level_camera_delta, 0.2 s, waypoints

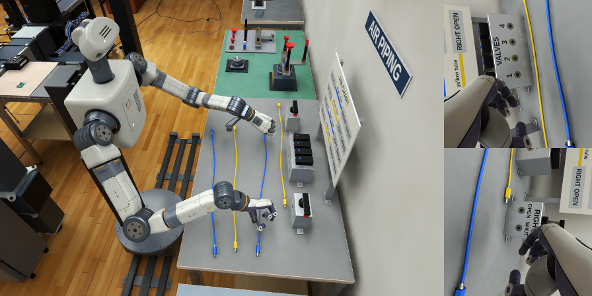R 134 962 509, 45 70 -55, 75 4 66, 15, tips 17 26 106, 17 68 108, 6 44 74, -10 40 66, -21 39 60. L 193 962 1003, 55 69 46, -60 -4 80, 15, tips 17 -26 106, 17 -68 107, 7 -43 74, -10 -40 66, -21 -39 59. Base. Camera 1895, -3 73 68, 100 4 0

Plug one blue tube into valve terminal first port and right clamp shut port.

R490497483500521499500t500500500i500500500m500500500r500500500l500500500 L497498522500480500501t500500500i500500500m500500500r500500499l500500500 B500500500
